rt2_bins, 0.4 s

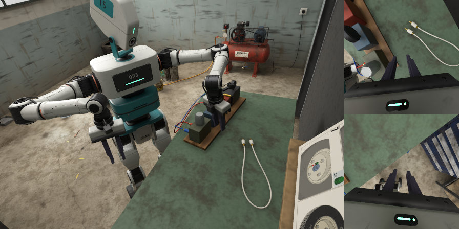R 447 -230 199, 11 -2 -99, -18 -98 0, 34. L 499 262 155, -1 17 -99, 100 8 0, 34. Base. Camera 1120 -269 853, -73 34 -60, 49 86 -11

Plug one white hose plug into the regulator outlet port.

0 121 101 128 129 132 152 187 139 158 115 130 129 183 186 128 128 128
